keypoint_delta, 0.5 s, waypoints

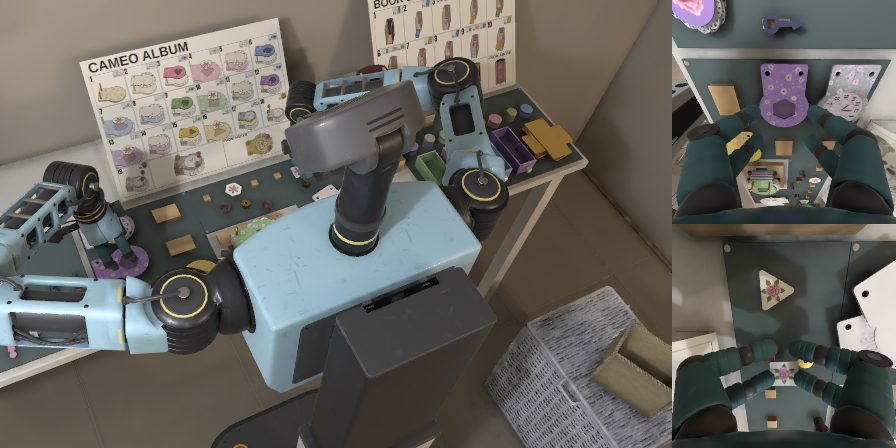R 77 1185 1016, 12 99 7, 47 0 -89, 9, tips 19 -13 107, 19 12 107, -19 17 110, -19 -17 110. L -284 1135 741, 19 98 9, -46 0 89, 48, tips 19 32 131, 19 -32 131, -19 -32 131, -19 32 131. Base. Camera 1204, 10 80 59, 99 -12 0

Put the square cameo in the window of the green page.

R480477338500500504504500496t500500500i500500500m500494497r500506497 L500500500497500503501500495t500500500i500500500m500500499r500500500 B500500500
